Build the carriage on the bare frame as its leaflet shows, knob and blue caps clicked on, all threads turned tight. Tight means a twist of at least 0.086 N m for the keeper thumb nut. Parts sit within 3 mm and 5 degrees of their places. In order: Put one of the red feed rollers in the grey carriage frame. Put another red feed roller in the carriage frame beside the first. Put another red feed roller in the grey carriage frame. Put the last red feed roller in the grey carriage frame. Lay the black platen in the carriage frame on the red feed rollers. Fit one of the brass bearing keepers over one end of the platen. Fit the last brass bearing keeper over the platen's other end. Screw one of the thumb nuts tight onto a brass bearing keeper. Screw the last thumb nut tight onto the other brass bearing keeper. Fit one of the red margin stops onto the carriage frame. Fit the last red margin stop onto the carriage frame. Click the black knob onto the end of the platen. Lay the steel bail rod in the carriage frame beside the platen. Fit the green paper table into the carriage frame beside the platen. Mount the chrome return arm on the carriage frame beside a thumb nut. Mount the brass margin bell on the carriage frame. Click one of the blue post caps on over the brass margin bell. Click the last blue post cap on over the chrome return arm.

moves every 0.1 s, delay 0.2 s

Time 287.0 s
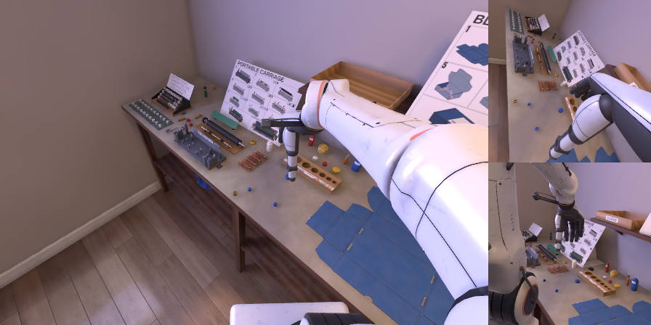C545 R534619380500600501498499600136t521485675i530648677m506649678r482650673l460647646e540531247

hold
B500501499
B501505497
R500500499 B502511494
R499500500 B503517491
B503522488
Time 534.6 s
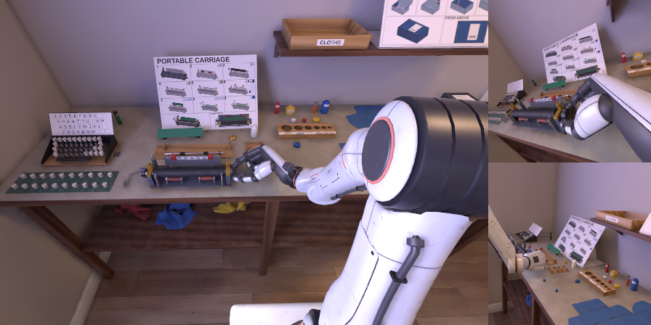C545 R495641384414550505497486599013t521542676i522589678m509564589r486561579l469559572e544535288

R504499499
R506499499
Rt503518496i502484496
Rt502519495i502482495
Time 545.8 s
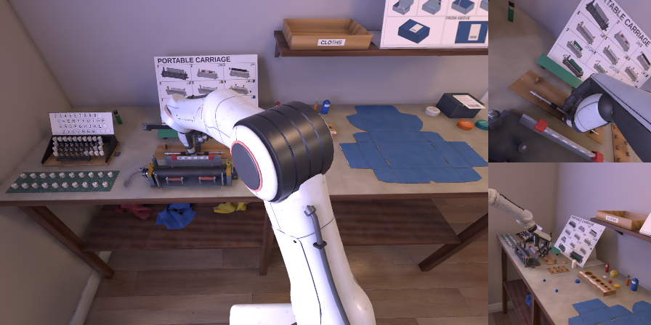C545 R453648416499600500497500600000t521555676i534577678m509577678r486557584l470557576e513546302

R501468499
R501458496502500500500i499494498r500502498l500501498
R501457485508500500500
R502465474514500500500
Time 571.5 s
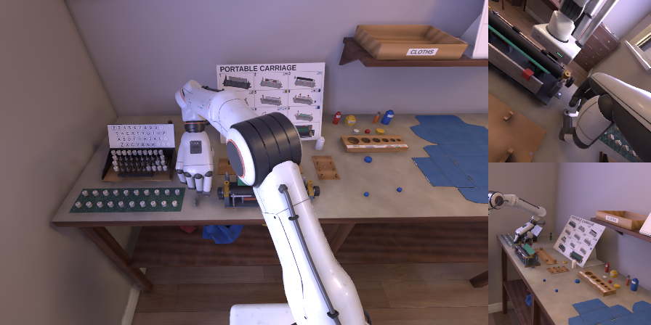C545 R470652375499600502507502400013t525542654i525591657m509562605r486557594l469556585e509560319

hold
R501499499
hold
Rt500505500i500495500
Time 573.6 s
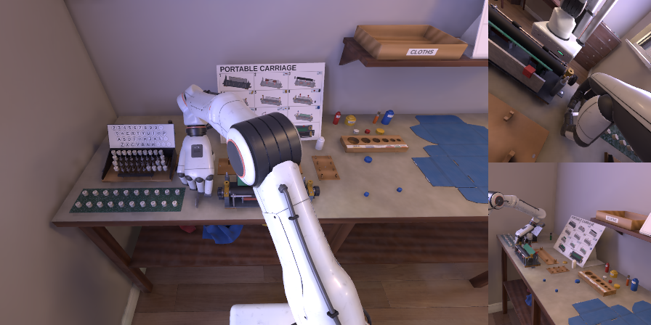C545 R471655375499600502507502400001t525549654i526581657m509562593r486558583l470558575e509560319

R501476499m500502498r499502498l500501498
R501466499
R502461499
R509463498499501500500m500501499r500502499
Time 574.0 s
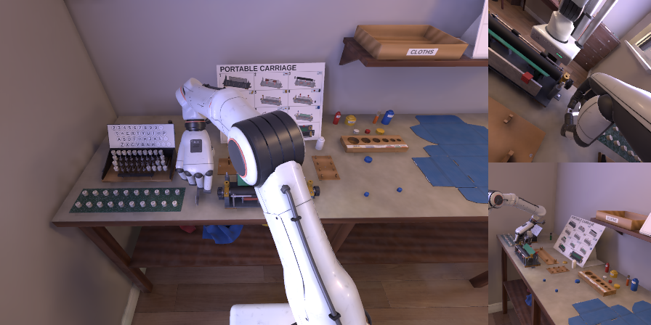C545 R471645375499600502507502400002t524549654i526581657m509563590r486559580l469559573e511558317

R519465497498502501500
R530473496498503501500
R539482494497504502500
R535491494497503501500
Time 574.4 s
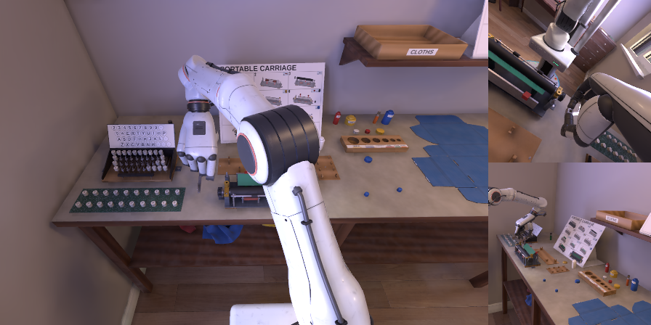C545 R476632375497600501505501400002t524549654i526581657m509564589r486561580l469559572e514554315

R518497497
hold
hold
hold
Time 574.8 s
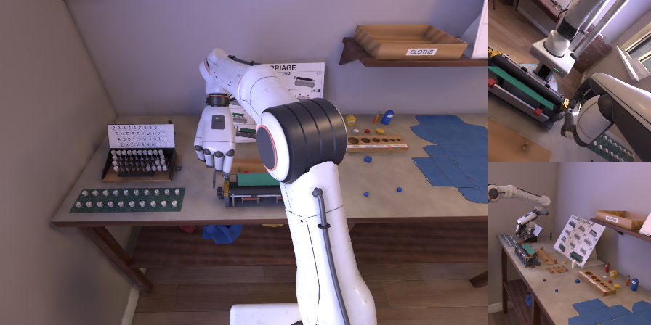C545 R487629373496600499502499400002t524549654i526581657m509564589r486561580l469559572e520549312

hold
R502499498
hold
hold
hold
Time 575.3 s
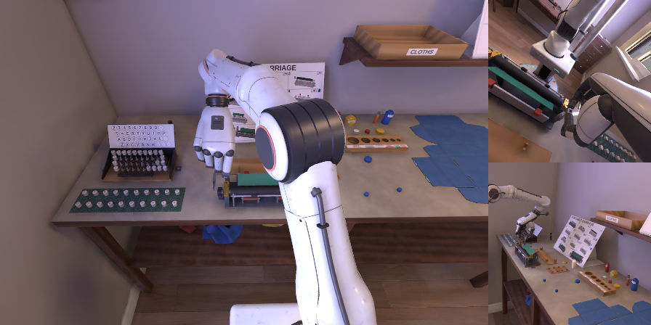C545 R487629373496600498502499400002t524549654i526581657m509564589r486561580l469559572e520549312

R501504499500502501500
R501509499500503501500
R501510500500502501500
R500508499500501501500
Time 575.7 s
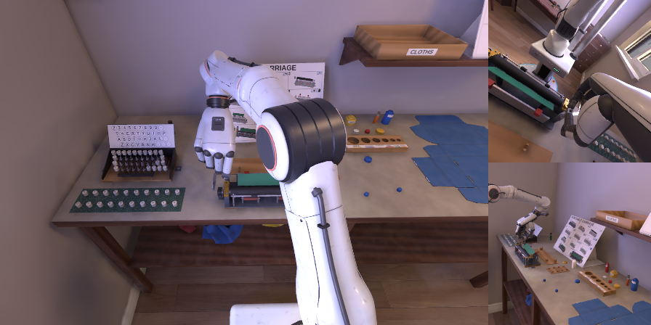C545 R487630373496600498500498400002t524549654i526581657m509564589r486561580l469559572e520549312

R501506499
R501505499
hold
hold
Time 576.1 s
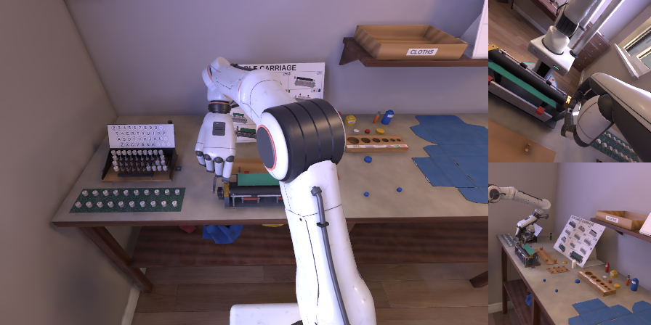C545 R487634373495600498499498400002t524549654i526581657m509564589r486561580l469559572e521550313

R502501499
R503500499t502509497i501490495
hold
R502500500
R500500500
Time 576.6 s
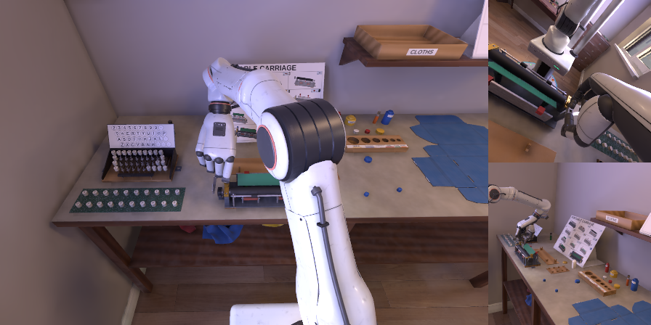C545 R487634373495600498499498400002t524549654i526581657m509564589r486561580l469559572e521550313

hold
R500499499
R500499498
R500499497
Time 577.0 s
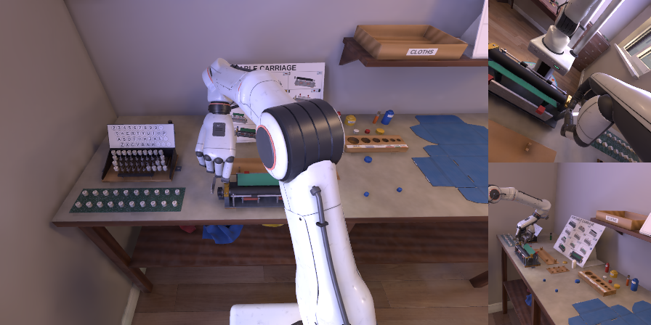C545 R486635373495600498499498400002t525549654i526581657m509564589r486561580l469559572e520550313

R501499497
R502499498
R503499498
R502499499
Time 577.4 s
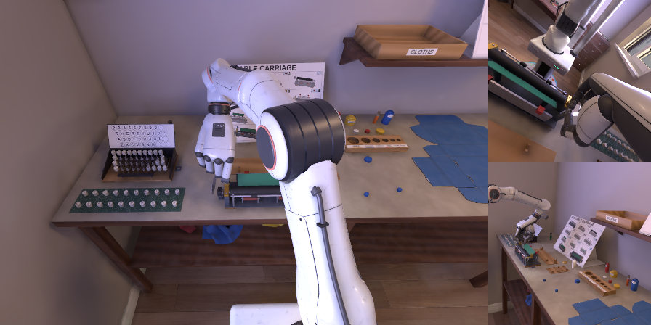C545 R486635373495600498499498400002t524549654i526581657m509564589r486561580l469559572e520550313

hold
hold
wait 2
R501502499
R501505499
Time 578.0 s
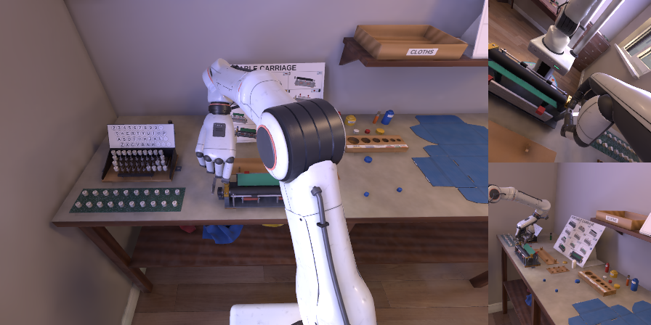C545 R487635373495600498499498400002t524549654i526580657m509564589r486561580l469559572e521550313

R501504499
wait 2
R501501499t501505498i501495498
R501500499t500501500i500499500
Rt500499500i500501500
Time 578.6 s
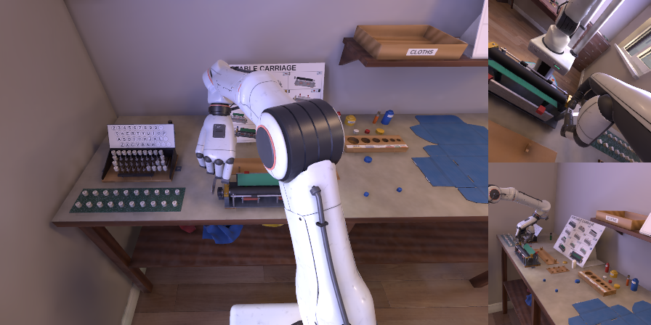C545 R487636373495600498499498400002t524549654i526580656m509564589r486561580l469559572e520550313

Rt500498500i500502500
R501499499t500498500i499503500
R501498499t500498499i499504500
R501492499t500497499i499505500
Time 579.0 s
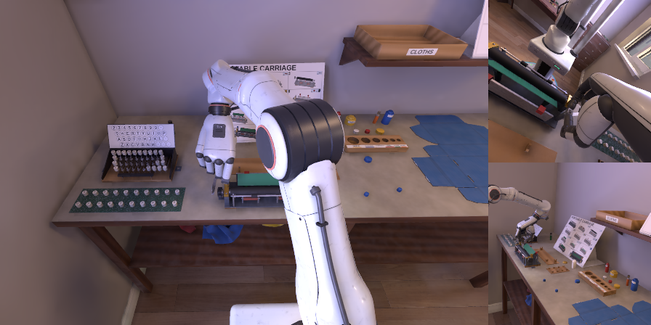C545 R487636373495600498499498400005t524546655i526581656m509564589r486561580l469559572e520550313

R501487499t500499500
R501484499t501501500i500503500m500498506r500497504l501498504
R501486499m500499508r500496505l500498504
R501491499m500499508r500498508l501497508
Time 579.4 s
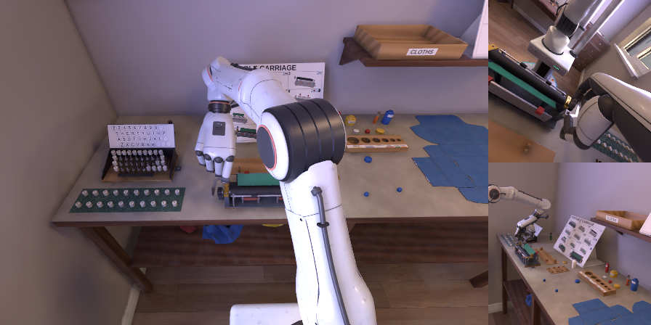C545 R487633373495600498499498400010t524544654i525586656m509564589r486561580l469559572e521550313

Rm499500509r500499505l500499505
Rm499499508l500500504
Rm500499505r500500503l500500502
R504499501500499500500t499497500i499503500m500500503r500501504l501500502
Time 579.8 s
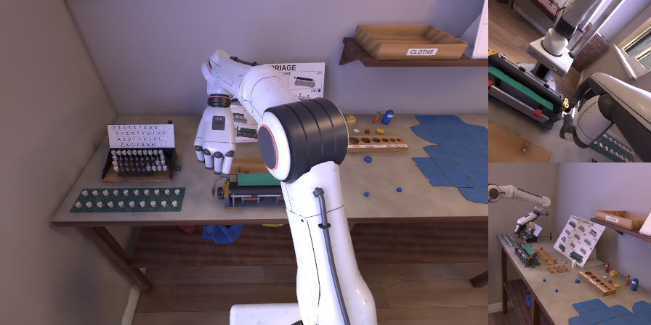C545 R487629373495600498499498400009t525545654i525588656m509562599r486558588l469556580e521549312

R519500512500491500500t499491501i498508500r500500503l501500502
R535501524501482500500t499489501i498511500r500500503l501500502
R542502530501479499500i499508500
R542502530501478498500l500499501
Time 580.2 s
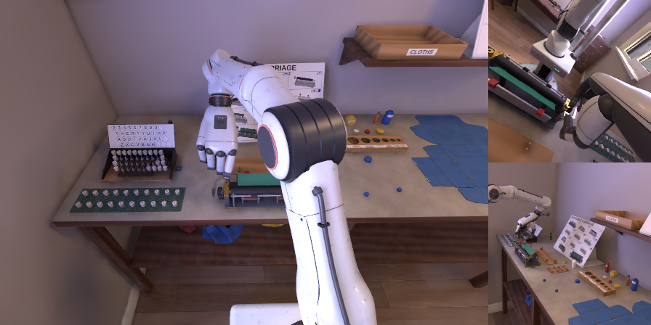C545 R490629375495600498505498400013t524542654i524592656m509562605r486558592l470556582e521550314

R542503530501477498500l500499501
R542502530501477498500
R543502530502478498500
R542502529502478498500
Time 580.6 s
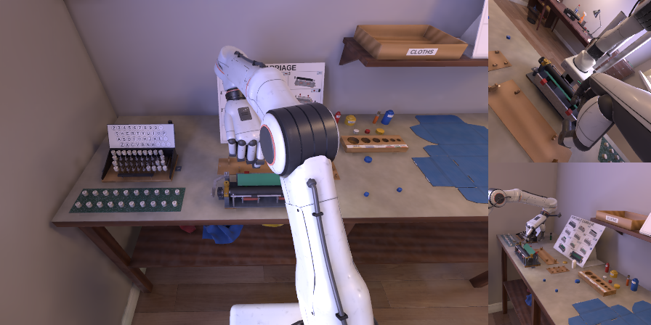C545 R508630389496600498537499407026t524534655i523600656m509562605r486557593l470556584e522556320

R542501530502478499500
R543501531502477499500
R543501530503477499500
R542502529503478499500
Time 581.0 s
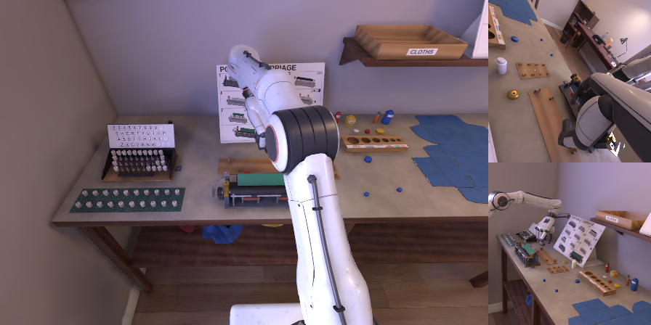C545 R526632402498600498566500424026t524534655i523600656m509562605r486557593l470555585e525559324

R542503530503478499500
R540506529503479499500
R531515522502484499500
R521524514502489499500
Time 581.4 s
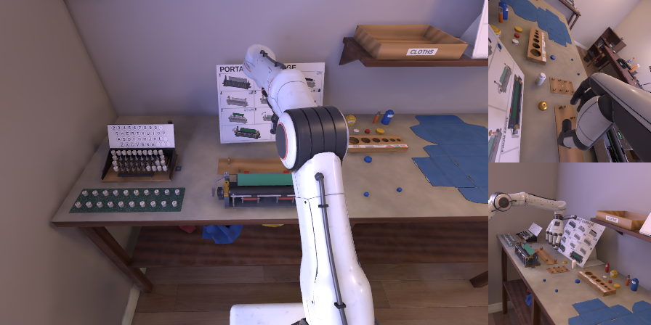C545 R546633417498600499589501454026t524534655i523600656m509562605r486557593l470555585e531560326

R511530507502494499500
R503528502
R500517500502499499500
R500505499
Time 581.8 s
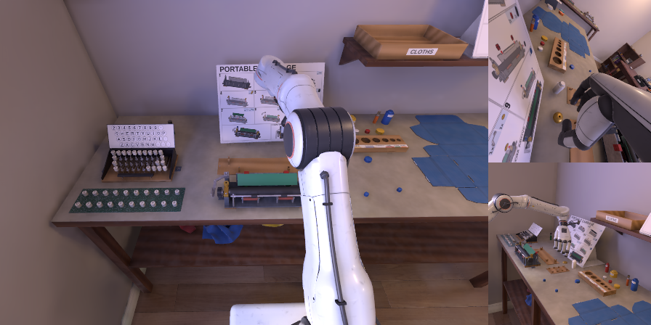C545 R554643422499600500594501467026t524534655i523600656m509562605r486557593l470555585e533561327

hold
hold
hold
hold
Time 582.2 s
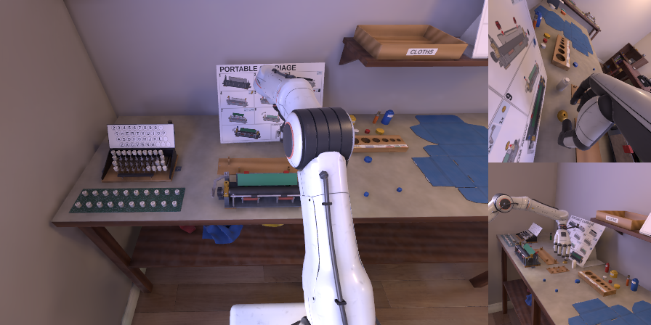C545 R554647423500600501595501468026t524534655i523600656m509562605r486557593l470555585e532561327

R500499500
hold
hold
R500499499
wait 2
R500510499
R500520498
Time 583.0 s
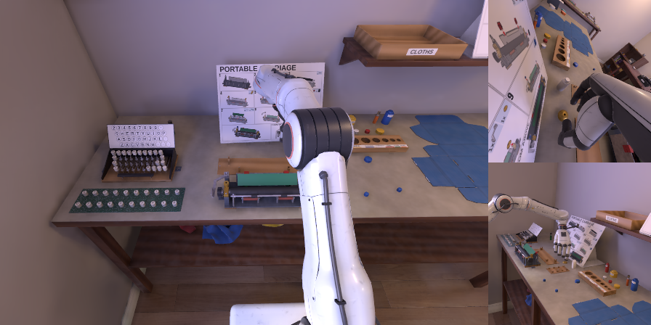C545 R554647423500600501595501468026t524534655i523600656m509562605r486557593l470555585e532561327

R501519498
R501511499
R500505499
R500501499
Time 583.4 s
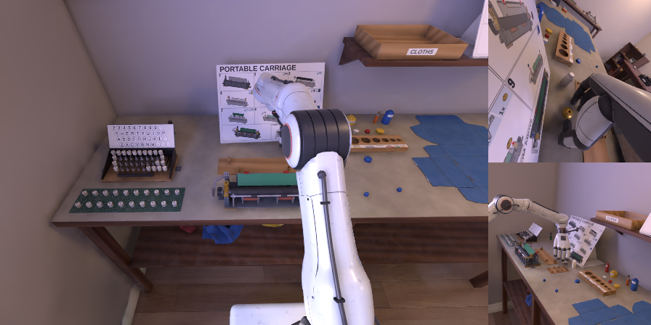C545 R554654423500600501595501468026t524534655i523600656m509562605r486557593l470555585e532563328

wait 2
Rt501507500i501496501
hold
Ri500495501
Ri500495500
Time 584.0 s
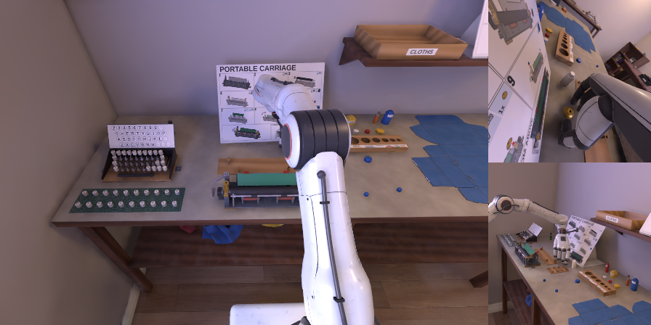C545 R554655423500600502595500467024t524535655i524599656m509562605r486557593l470555585e532563329

Ri500495500
Ri501495500
Rt500502499i501495500
Rt500503500
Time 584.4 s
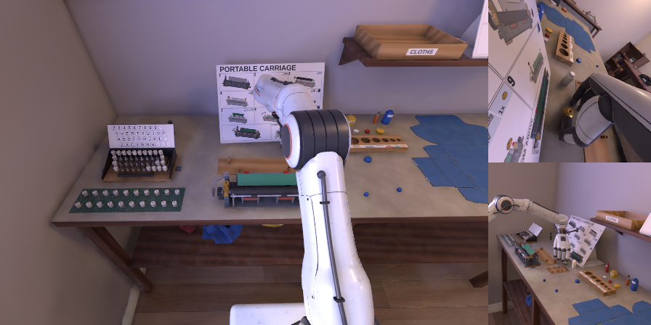C545 R554655423500600502595501467015t525541655i524593656m509562605r486557593l470555585e532563329

Rt500503500i500496501
Rt500500499i500499500
Rt500502498i500497498m500500497r500500498l501501498
Rm500500496r500500496l501501497
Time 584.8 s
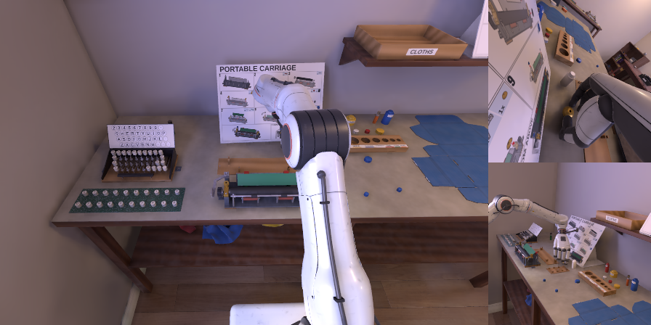C545 R554655423500600502595501467012t525543655i525589657m509562605r486557593l470555585e532563329

Rt500504499i500496499m500500495r500500496l501500496
Rm500500496r500501496l500500497
Rt500505499i501495499m500500496r500501497l500501497
Rm500501496r499501497l500501497
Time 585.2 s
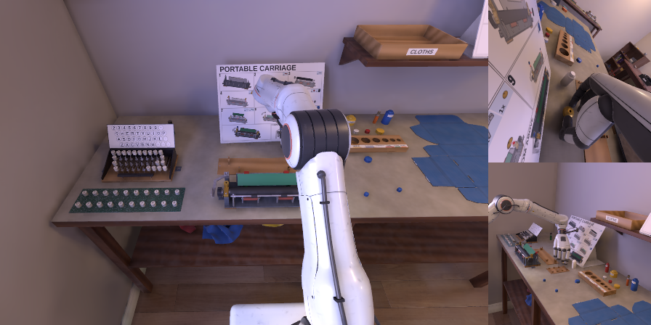C545 R553655423500600501595501467012t525542654i525589656m509562601r486557590l470556581e532563329

Rt500506498i501494498r499501497l500501497
R501499499t501507498m500501497r500501497l500501497
R501496499i501493498m500500497r500501497
R500485499t500508497i501492497m500500497r500501497l501501498
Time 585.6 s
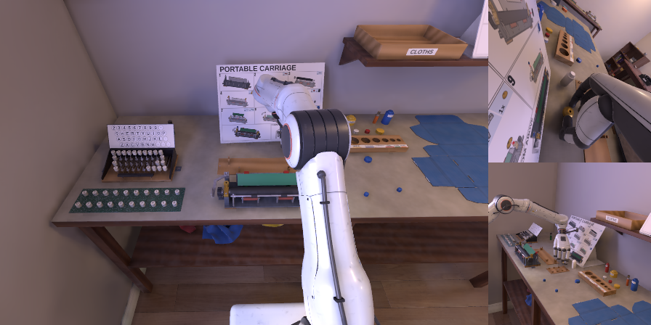C545 R553655423500600502595501467012t524542654i525589656m509563596r486558586l470557578e532563329

R500467499
R500456496500498501500t501510497i502490496m500501497r500501497l500501498
R501454491500494501500
R501463483500488501500
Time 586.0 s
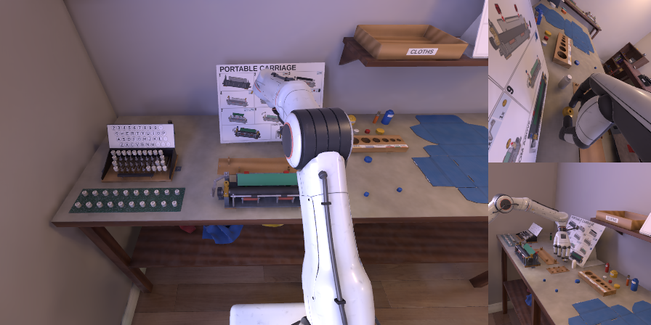C545 R553648423500600502595501468012t525543655i525588657m509563593r486560583l470558575e532561327

R499477475500481502500t500510496m500500498r499501498l500500499
R499490468500476503500
R499495464500473503500
R499497461500470503500
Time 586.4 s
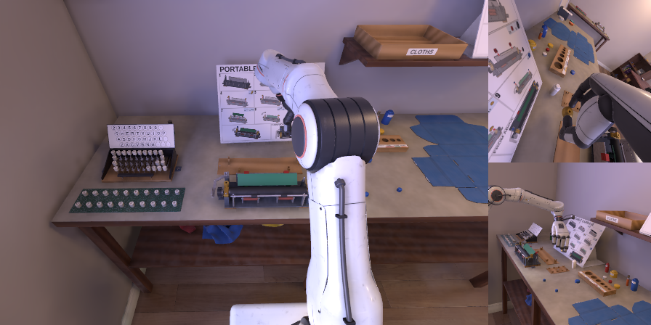C545 R553633416497600501599503485012t525543655i525588657m509564590r486560580l469559573e534549314

R498499458499468504500
R498499456499467504500
R498499454498465504500
R498500454497464504500
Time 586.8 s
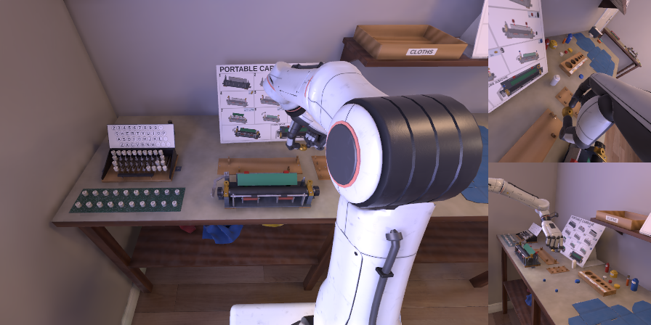C545 R552632400492600498595508530012t525543655i525588657m509564589r485561580l468559573e537534288

R499506459498468503500
R499514467498474502500
R499512481498485501500
R500504494499495501500
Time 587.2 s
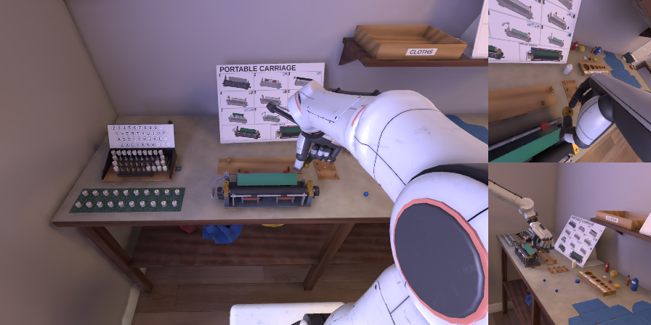C545 R551634379491599490562513577012t524543655i525588657m509564589r485561580l468559573e540530259

hold
hold
R502505500
R503509500
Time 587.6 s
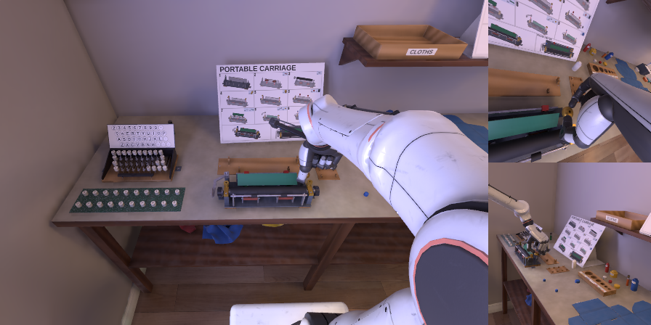C545 R551636375491599488555515582012t524543655i525588657m509564589r485561580l468559573e540530257

R502510499
R500508499
R500507500
R501507500
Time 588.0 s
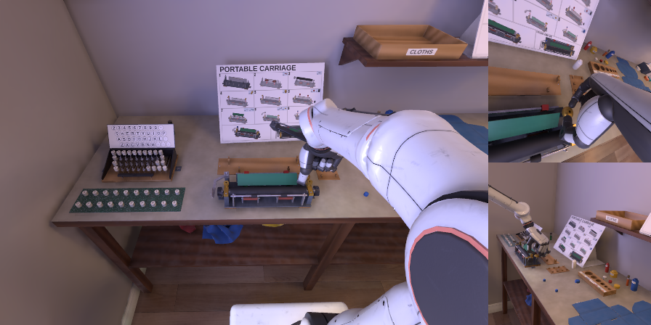C545 R551640375491599488555515582012t524542655i525588657m509564589r485561580l468559573e540530259

Rt501509496i501492496
Rt501510496
R500500500t501511496
hold
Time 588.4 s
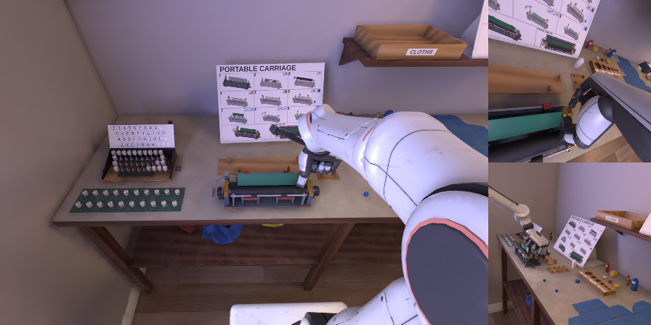C545 R551642375491599488555515582012t524542655i525587656m509564589r485561580l468559573e540530260

Rt501508497i501494498
R500499500t500503499i500498499
Rt500499500i500501500
Rt500498500
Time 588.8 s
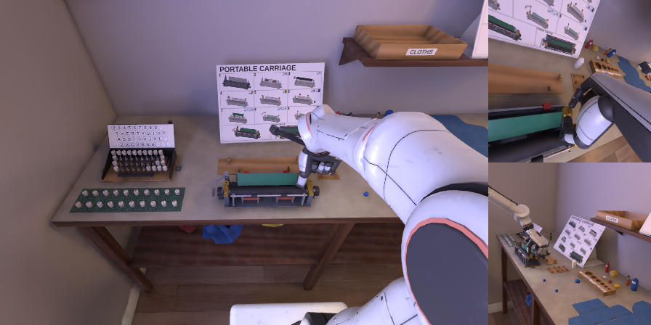C545 R551642375491599488555515582012t524542655i525587656m509564589r485561580l468559573e540530260

Rt501497500i500503500
R501499499t500496500i499506500m500499506r500500504l501498503
R501497499t500498499m500499508r500499506l501497505
R500493500t500500499m500499508r501495507l501497508
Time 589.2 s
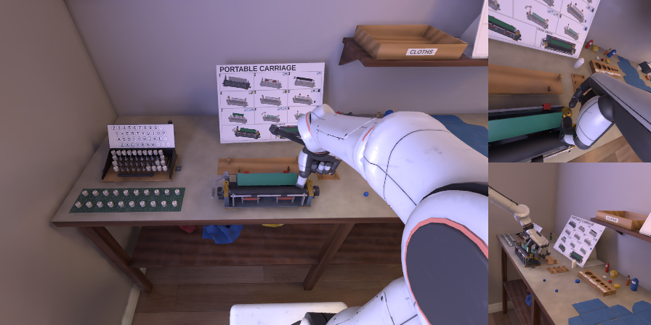C545 R551642375491599488555515582015t524540655i525589656m509564589r485561580l468559573e540530260

R500488500m500500509r500498508
R500485499m500500508r500501505l501500504
R500486499m500500506r500501505l501500502
R500492500l501500503
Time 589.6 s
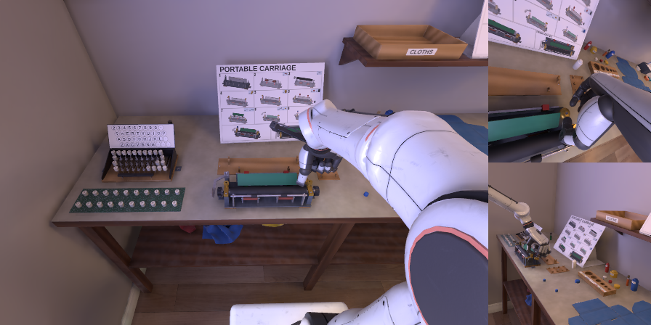C545 R551639375491599488555515582018t524539654i524594656m509562601r486557589l469556581e540530259

hold
Rm500500501r500499501
Rr500499501
hold
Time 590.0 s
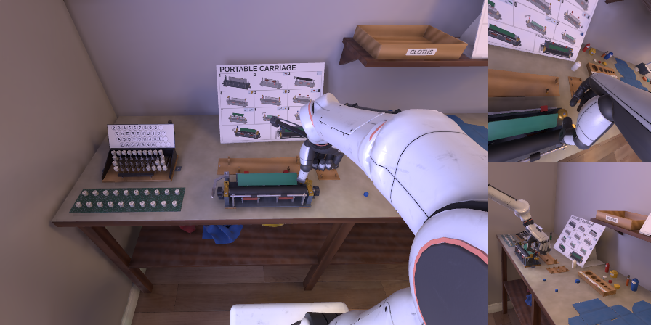C545 R551636375491599488555515582018t524539654i524594656m509562605r486558593l470556584e540530257

hold
R517492497501504500500
R534487493502508499500t500503499i500497499m500500499r500500499l500500499
R544489491503510498500t500502500i500498500m500500501r499500500l500500501
R547496491503511497500m499500500l501500500
R549500491503512496500t501504499i501496499m500500497r500501497l501500498
